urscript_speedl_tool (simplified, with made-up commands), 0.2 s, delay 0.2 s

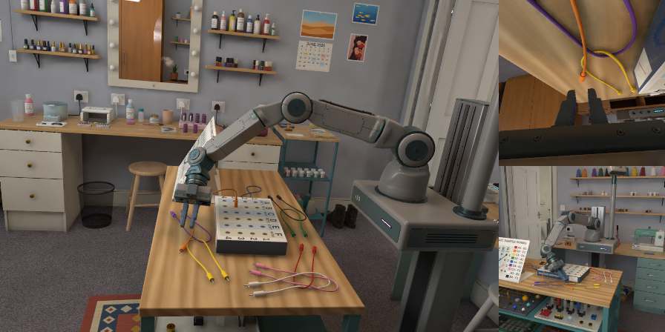R -137 529 1083, -6 69 -72, 100 1 -8, 17. Base. Camera 1393, 3 29 96, 100 -9 0

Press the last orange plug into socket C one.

speedl(in_tool([-0.051, 0.012, 0.122, 0.12, 0.60, 0.24]), a=5)
rq_move(216)
set_base([0.000, 0.000, 0.00])
